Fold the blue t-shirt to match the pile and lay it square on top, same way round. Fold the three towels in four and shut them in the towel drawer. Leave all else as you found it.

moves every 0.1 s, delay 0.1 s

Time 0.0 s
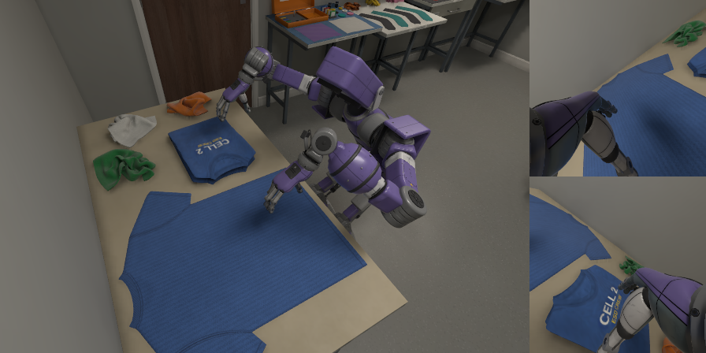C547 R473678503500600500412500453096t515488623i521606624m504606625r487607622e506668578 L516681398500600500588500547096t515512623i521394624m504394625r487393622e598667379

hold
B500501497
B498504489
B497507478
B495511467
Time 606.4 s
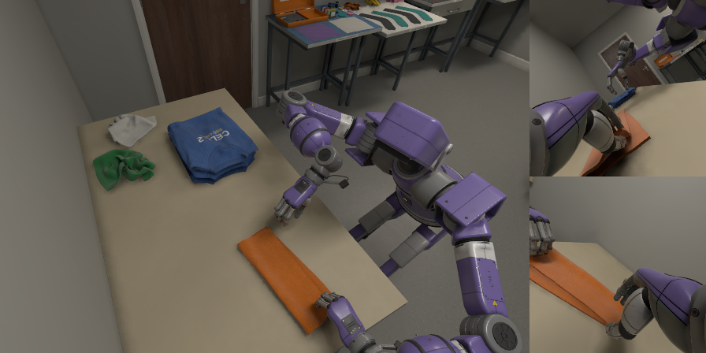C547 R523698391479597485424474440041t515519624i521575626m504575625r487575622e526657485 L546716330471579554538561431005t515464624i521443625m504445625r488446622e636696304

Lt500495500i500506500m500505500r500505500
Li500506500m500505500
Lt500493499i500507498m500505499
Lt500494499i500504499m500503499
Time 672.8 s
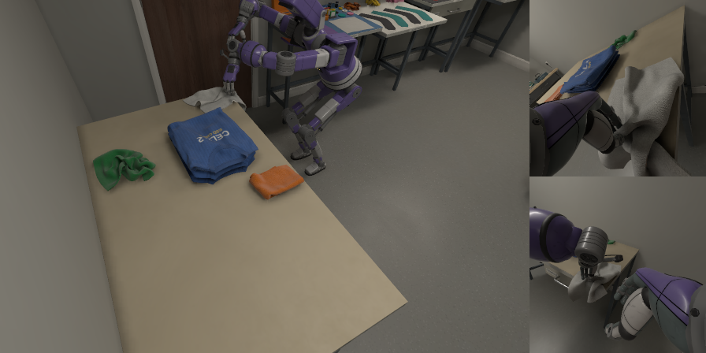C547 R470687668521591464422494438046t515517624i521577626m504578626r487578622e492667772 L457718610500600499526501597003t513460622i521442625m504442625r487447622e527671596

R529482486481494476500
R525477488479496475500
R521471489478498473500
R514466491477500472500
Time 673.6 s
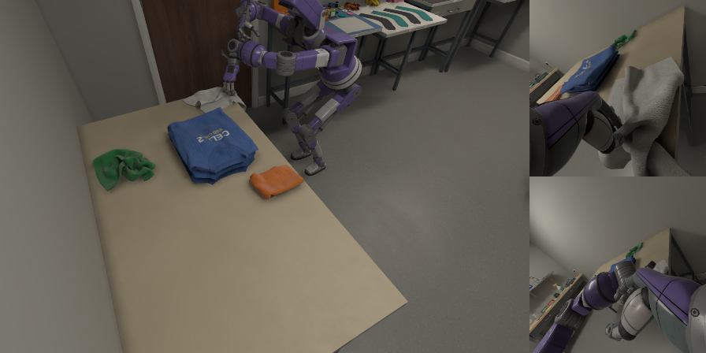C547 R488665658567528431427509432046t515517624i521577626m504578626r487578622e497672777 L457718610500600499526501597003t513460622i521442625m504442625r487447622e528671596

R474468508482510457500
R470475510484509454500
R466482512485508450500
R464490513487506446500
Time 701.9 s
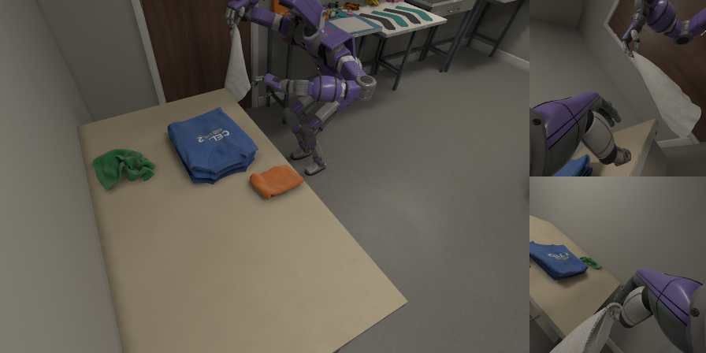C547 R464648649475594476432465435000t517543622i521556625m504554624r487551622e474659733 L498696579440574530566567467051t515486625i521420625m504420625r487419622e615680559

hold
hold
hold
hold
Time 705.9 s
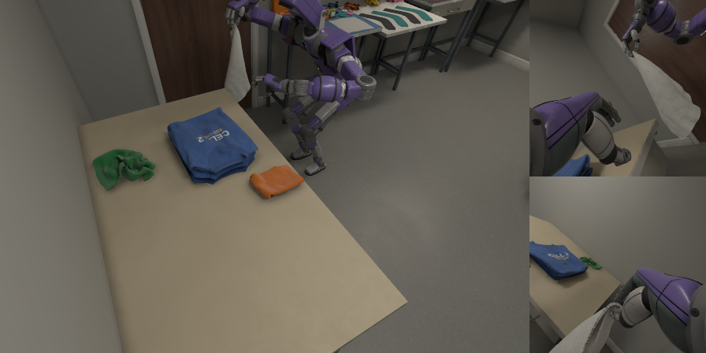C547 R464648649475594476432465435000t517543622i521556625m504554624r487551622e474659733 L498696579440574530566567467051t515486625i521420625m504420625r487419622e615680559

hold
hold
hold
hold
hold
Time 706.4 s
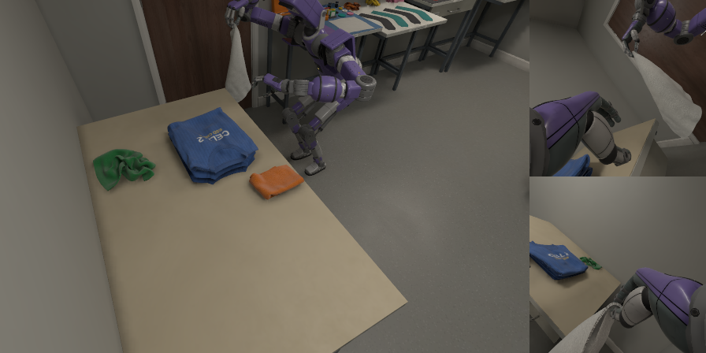C547 R464648649475594476432465435000t517543622i521556625m504554624r487551622e474659733 L498696579440574530566567467051t515486625i521420625m504420625r487419622e615680559

hold
hold
hold
hold
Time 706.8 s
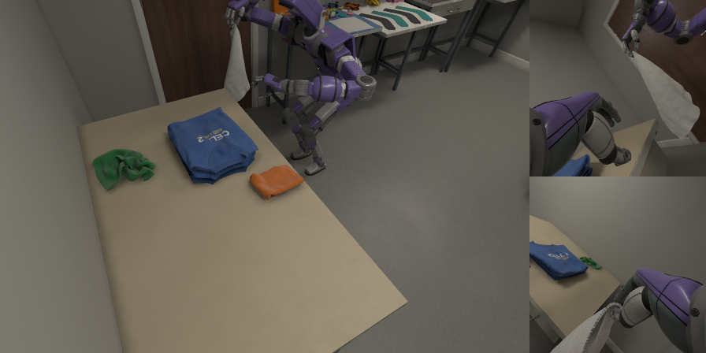C547 R464648649475594476432465435000t517543622i521556625m504554624r487551622e474659733 L498696579440574530566567467051t515486625i521420625m504420625r487419622e615680559

hold
hold
hold
hold
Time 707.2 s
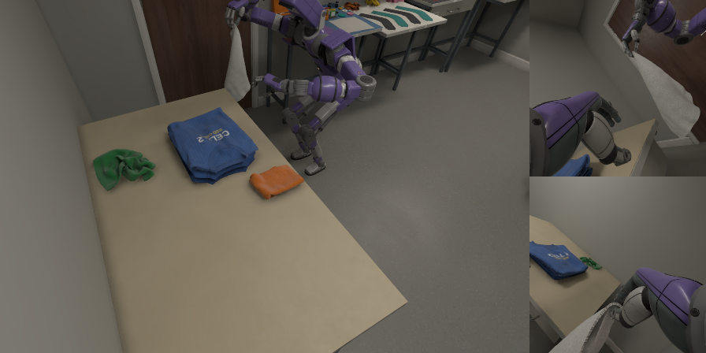C547 R464648649475594476432465435000t517543622i521556625m504554624r487551622e474659733 L498696579440574530566567467051t515486625i521420625m504420625r487419622e615680559

hold
hold
hold
hold
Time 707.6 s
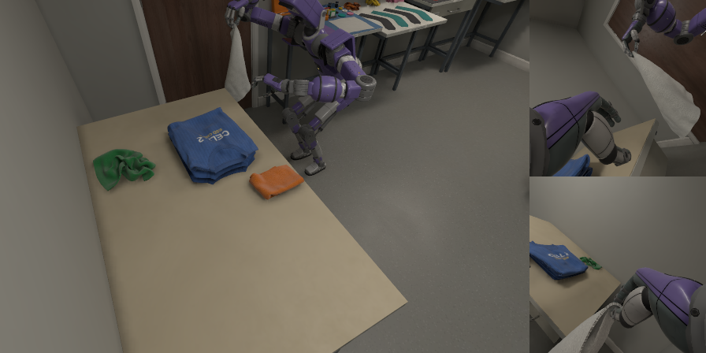C547 R464648649475594476432465435000t517543622i521556625m504554624r487551622e474659733 L498696579440574530566567467051t515486625i521420625m504420625r487419622e615680559

hold
hold
hold
hold
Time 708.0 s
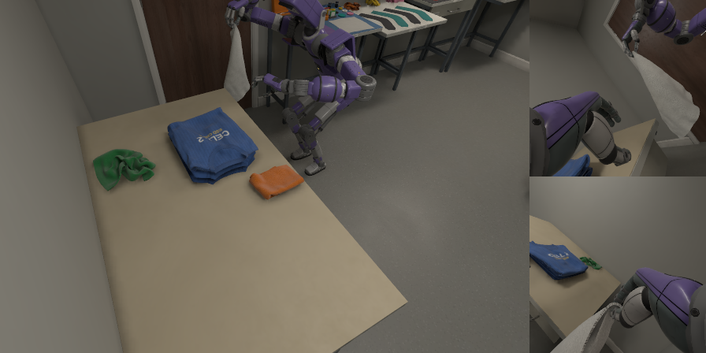C547 R464648649475594476432465435000t517543622i521556625m504554624r487551622e474659733 L498696579440574530566567467051t515486625i521420625m504420625r487419622e615680559

hold
hold
hold
hold
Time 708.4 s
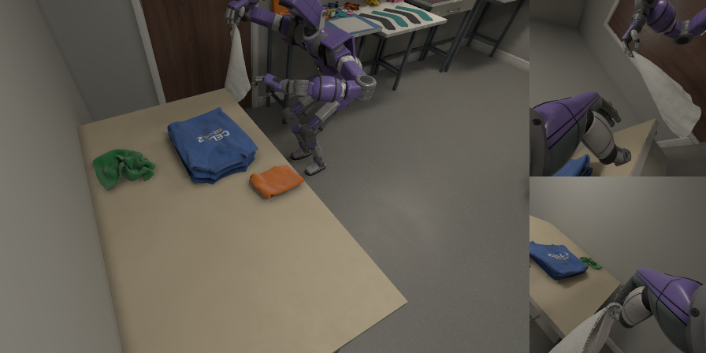C547 R464648649475594476432465435000t517543622i521556625m504554624r487551622e474659733 L498696579440574530566567467051t515486625i521420625m504420625r487419622e615680559

hold
hold
hold
hold
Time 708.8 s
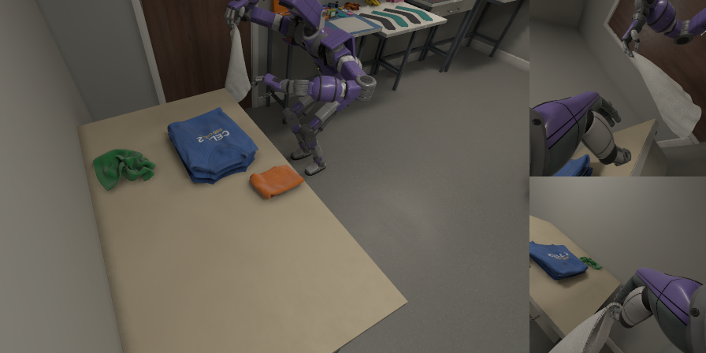C547 R464648649475594476432465435000t517543622i521556625m504554624r487551622e474659733 L498696579440574530566567467051t515486625i521420625m504420625r487419622e615680559

hold
hold
hold
hold
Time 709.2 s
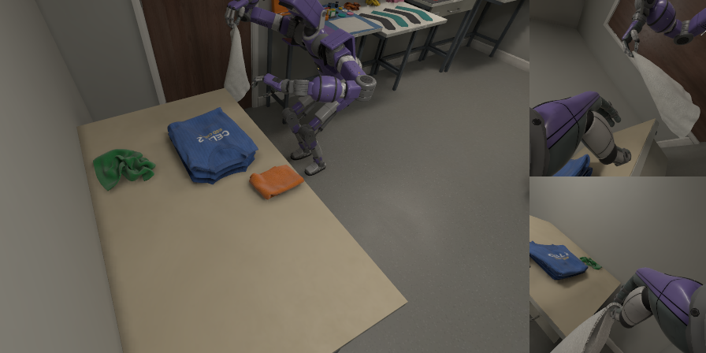C547 R464648649475594476432465435000t517543622i521556625m504554624r487551622e474659733 L498696579440574530566567467051t515486625i521420625m504420625r487419622e615680559

hold
hold
hold
hold
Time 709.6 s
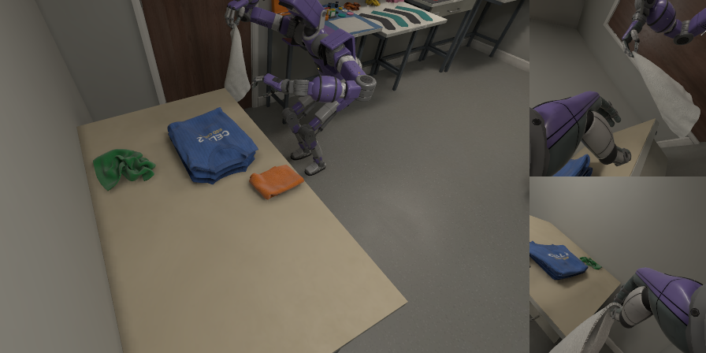C547 R464648649475594476432465435000t517543622i521556625m504554624r487551622e474659733 L498696579440574530566567467051t515486625i521420625m504420625r487419622e615680559

hold
hold
hold
hold
hold
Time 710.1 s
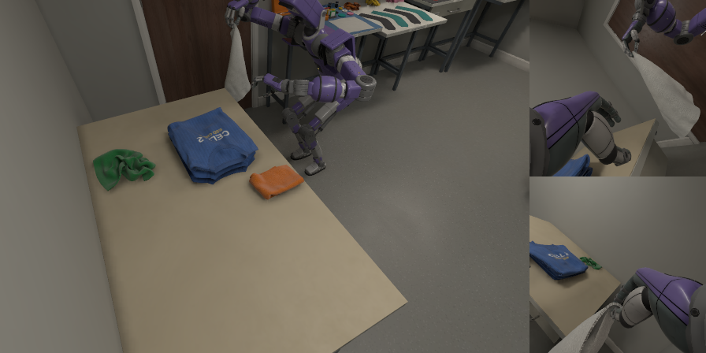C547 R464648649475594476432465435000t517543622i521556625m504554624r487551622e474659733 L498696579440574530566567467051t515486625i521420625m504420625r487419622e615680559

hold
hold
hold
hold
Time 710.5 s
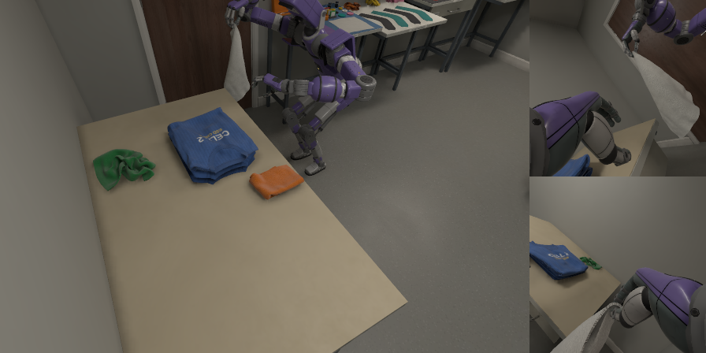C547 R464648649475594476432465435000t517543622i521556625m504554624r487551622e474659733 L498696579440574530566567467051t515486625i521420625m504420625r487419622e615680559

hold
hold
hold
hold
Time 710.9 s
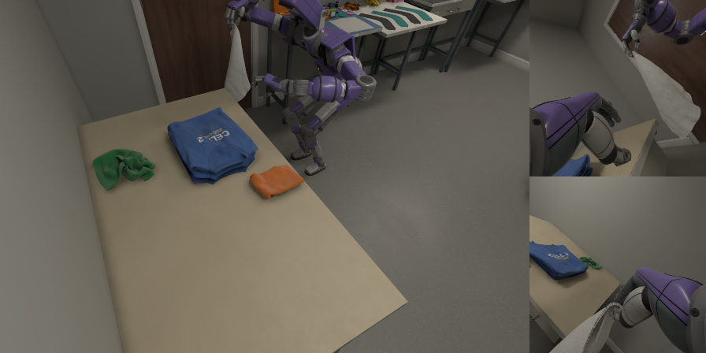C547 R464648649475594476432465435000t517543622i521556625m504554624r487551622e474659733 L498696579440574530566567467051t515486625i521420625m504420625r487419622e615680559

hold
hold
hold
hold
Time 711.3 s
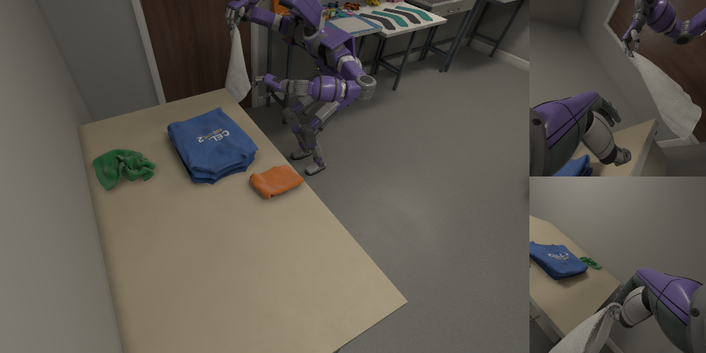C547 R464648649475594476432465435000t517543622i521556625m504554624r487551622e474659733 L498696579440574530566567467051t515486625i521420625m504420625r487419622e615680559

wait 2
R499500499
R498500498 B498499500
R497500497 B496499500
R497499497 B495499500
R496499496 B494499500
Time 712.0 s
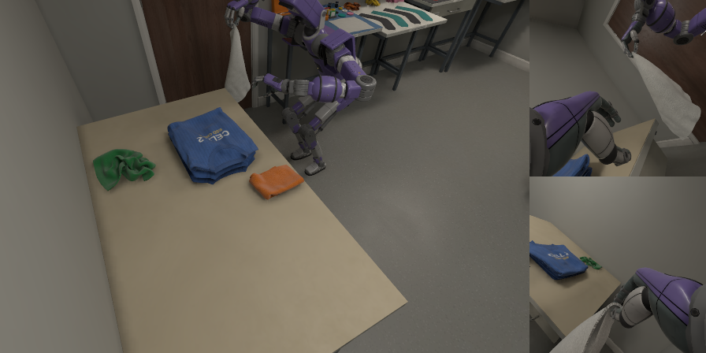C547 R463648649475594476432466435000t517543622i521556625m504554624r487551622e475659733 L498696579440574530566567467051t515486625i521420625m504420625r487419622e616680559

R494500494 B492498500
R493500494 B491497500
R493500493e500498496 B490497500
R492500492 B489497500
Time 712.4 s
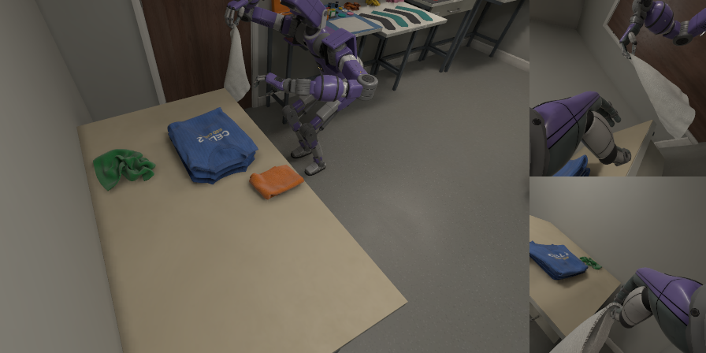C547 R463648649475594476432466435000t517543622i521556625m504554624r487551622e477659733 L501696582440574530566567467051t515486625i521420625m504420625r487419622e618680561

R491500490 B487496500
R491499490 B486496500
R490500491 B486496499
R489500489 B485496499
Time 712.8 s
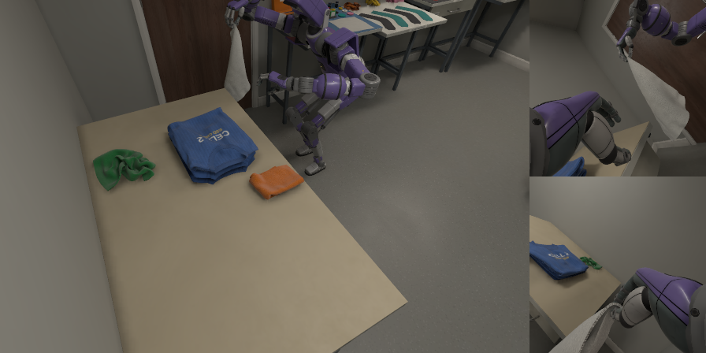C547 R464648649475594476432466435000t517543622i521556625m504554624r487551622e480658734 L505696586440574530566567467051t515486625i521420625m504420625r487419622e622681565

R489500487 B484496500
R489500488 B483495500
R488499489 B483495500
R487500488 B483495500
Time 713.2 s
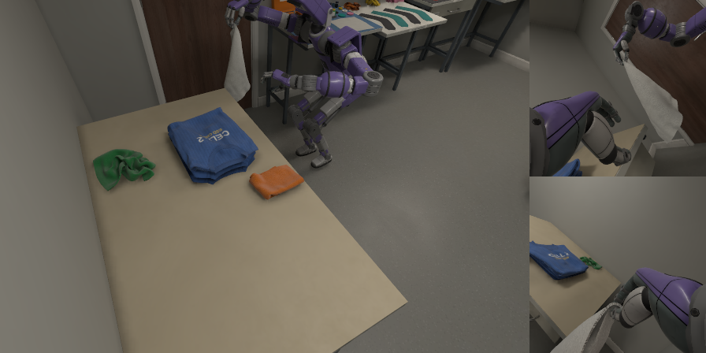C547 R464648649476594476432466435000t517543622i521556625m504554624r487551622e484658735 L509696590440574530566567466051t515486625i521420625m504420625r487419622e626681569

R488500488 B483495500
R488500487 B483495500
R487500487 B483496499
R488500488 B483496499
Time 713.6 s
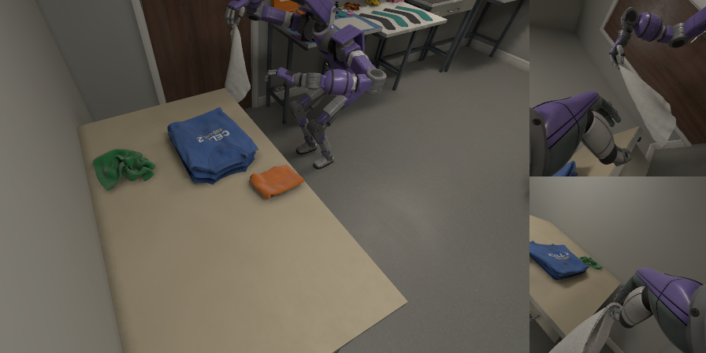C547 R464648649475594476432466435000t517543622i521556625m504554624r487551622e490658736 L514696595440574530566567466051t515486625i521420625m504420625r487419622e631681575

R489500488 B484496500
R489500488 B484495500
R489500489 B485495500
R489500489e502494493 B485496500
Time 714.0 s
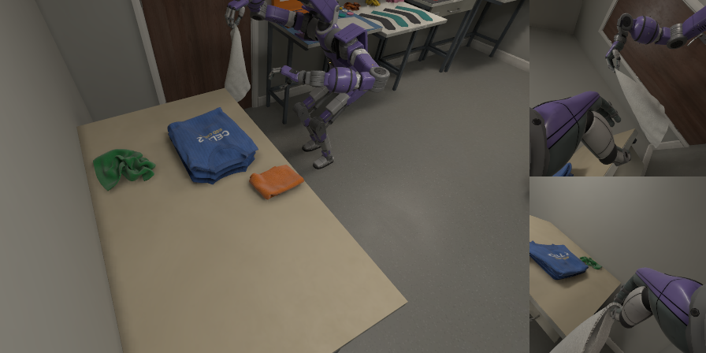C547 R464648649475594476432466435000t517543622i521556625m504554624r487551622e495658736 L519696600440574530566567466051t515486625i521420625m504420625r487419622e636681579

R490500490e502494493 B486496500
R491500491e502497491 Le500497500 B487497500
R492500492 B488497500
R492499492 B490497500
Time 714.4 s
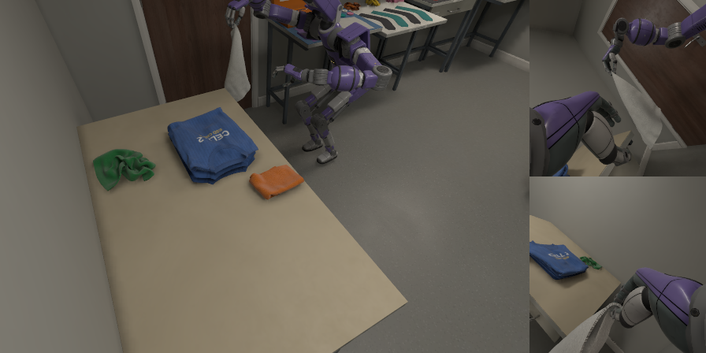C547 R464648649475594476432466436000t517543622i521556625m504554624r487551622e500656737 L524696605440574530566567466051t515486625i521420625m504420625r487419622e641681584

R493501493 B491497500
R494500495 B492498500
R495500495 B493498500
R497499496 B494498500
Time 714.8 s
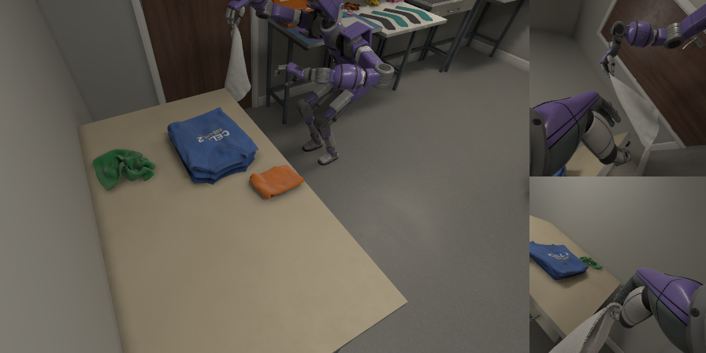C547 R464648649475594476432466436000t517543622i521556625m504554624r487551622e503656736 L527696607440574530566567466051t515486625i521420625m504420625r487419622e644680586

R497500497 B496499500
hold
R499500498
hold
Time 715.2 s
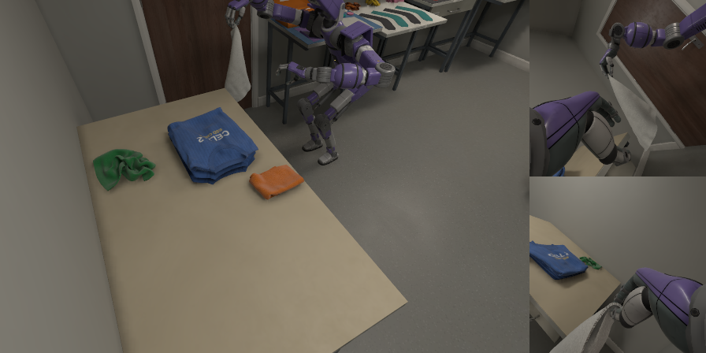C547 R464648649475594476432465436000t517543622i521556625m504554624r487551622e505656736 L528696609440574530566567466051t515486625i521420625m504420625r487419622e645680588

hold
hold
hold
hold
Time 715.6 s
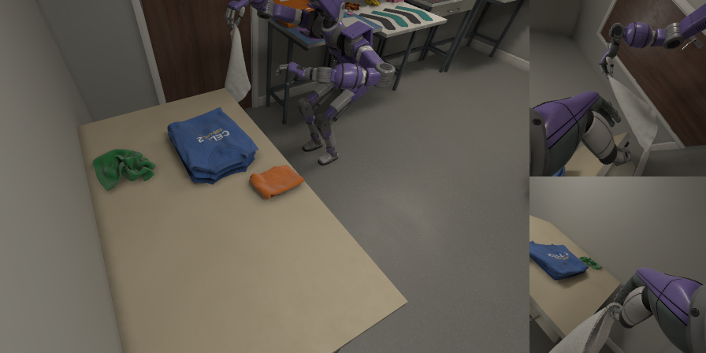C547 R464648649475594476432465436000t517543622i521556625m504554624r487551622e505656736 L528696608440574530566567466051t515486625i521420625m504420625r487419622e645680588

hold
hold
hold
hold
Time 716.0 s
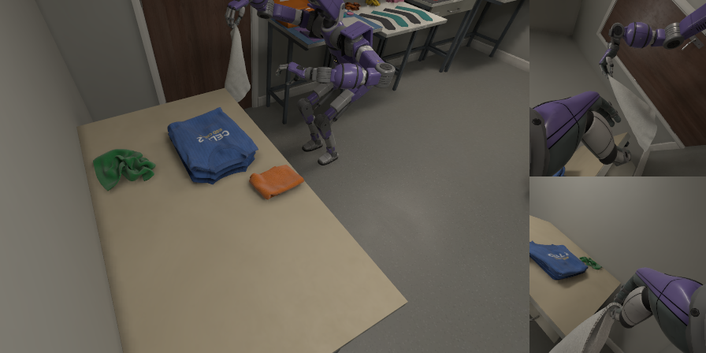C547 R464648649475594476432465436000t517543622i521556625m504554624r487551622e505656736 L528696608440574530566567466051t515486625i521420625m504420625r487419622e645680588

hold
hold
hold
hold
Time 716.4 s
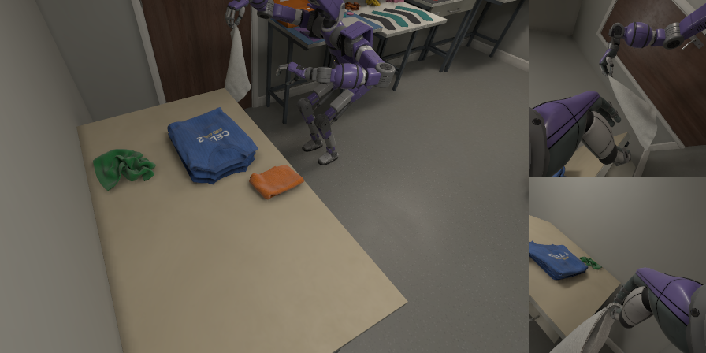C547 R464648649475594476432465436000t517543622i521556625m504554624r487551622e505656736 L528696608440574530566567466051t515486625i521420625m504420625r487419622e645680588

hold
hold
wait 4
R500500500500501500500 L500501501501499500500
R500501500500502500500 L499502502502498501500
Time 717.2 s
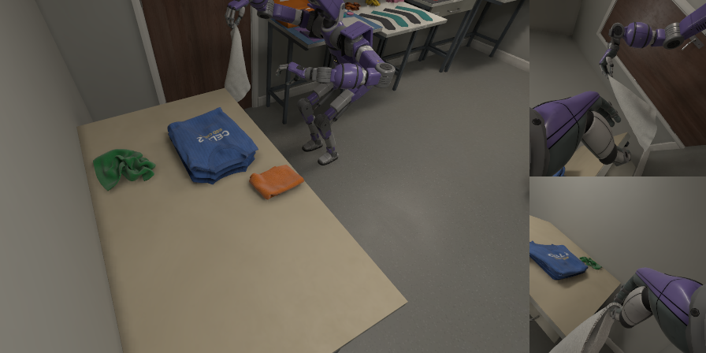C547 R464648649475594476432465436000t517543622i521556625m504554624r487551622e505656736 L528696608440574530566567466051t515486625i521420625m504420625r487419622e645680588

R500501500500503500500 L499502503503497502500
R501501500500504500500 L498503504505496502500i500499500m500499500
R501501500500505500500 L498504505506494502500
R500501500500506500500 L498505506507493503500
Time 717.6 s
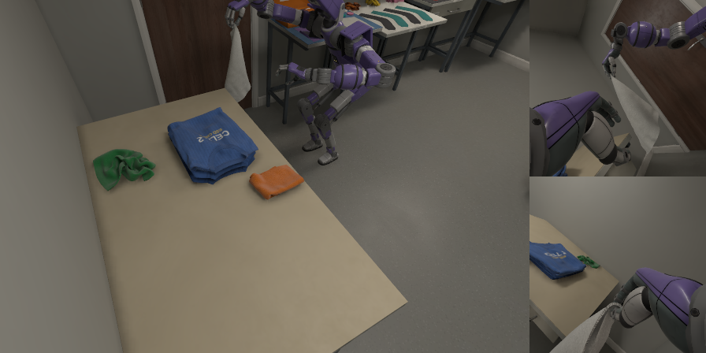C547 R464649649474594477429465438000t517543622i521556625m504554624r487551622e505656736 L527697610438572531566570472051t515486625i521420625m504420625r487419622e646680588

R500502500500508500500 L497506507508492503500
R501502500500509500500 L496507508509491503500t500501500r500499500
R501502500501509500500 L496507509509491504500
R501502500501508500500 L497508509509491504500
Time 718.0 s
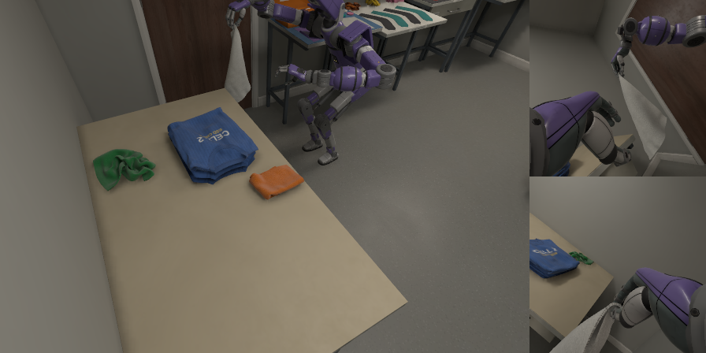C547 R464649649472594480423465446000t517543622i521556625m504554624r487551622e505655734 L526699612431566531566574488052t515487625i521419625m504419625r487419622e647683589

R501502500500508500500 L497507508510490504500
R501502500500509499500 L496508509510490504500i500499500m500499500
R500502500500509499500 L496508509510490504500
R501502500501509500500 L496508509510490504500t500501500r500499500e498526507
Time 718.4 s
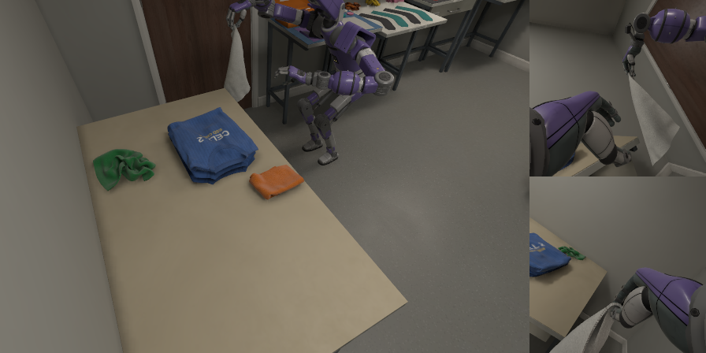C547 R464650649470594483417466456000t517543622i521556625m504554624r487551622e506654732 L524702616424558530562578507053t515487625i521419625m504419625r487418622e649694591

R500502500501509500500 L496507509510490504500e496521506
R501502500500509500500 L496507510510491504500e495520506
R500503500500509500500 L496508511510491504500e493522506
R501502499500509500500 L496508511509490504500i500499500m500499500e492521506
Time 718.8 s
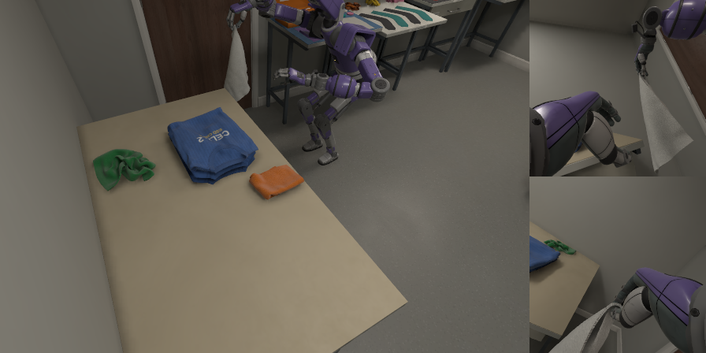C547 R464651649469594488412467467000t517543622i521556625m504555624r487551622e507652729 L522704619417549526555579527054t515488625i521419625m504418625r487418622e647704593

R500502500500509500500 L496508511509490504500e490525509
R501501500500509500500 L496507511510490504500
R501502500501509500500 L495508511510490503500
R501502499501509500500 L495507511510490503500t500501500r500499500
